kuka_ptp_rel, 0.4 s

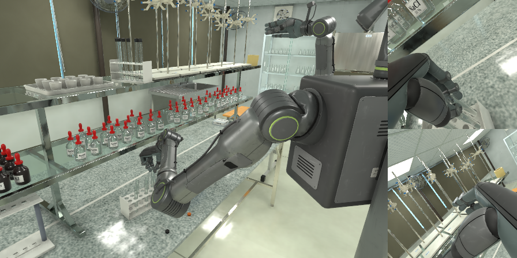R joints 75 10 108 20 -88 85, 725 8 860, 44 87 -24, 89 -38 25, 114, tips 18 -13 147, 25 124 148, 5 125 149, -15 125 145, -33 123 122. L joints 16 37 95 5 -81 51, 653 577 189, 9 6 -99, -69 -71 -11, 4, tips 18 -40 148, 29 -61 148, 7 -62 148, -12 -51 67, -26 -50 61. Torso joints 907. Camera -455 572 793, 93 -17 -33, -17 -99 2

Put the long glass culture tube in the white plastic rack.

R: PTP_REL {A1 0.00, A2 -0.05, A3 -0.09, A4 -0.04, A5 0.05, A6 -0.05}
L: PTP_REL {A1 -0.35, A2 -0.25, A3 -1.03, A4 0.13, A5 1.59, A6 -0.40}
L: GRIP(0.0)
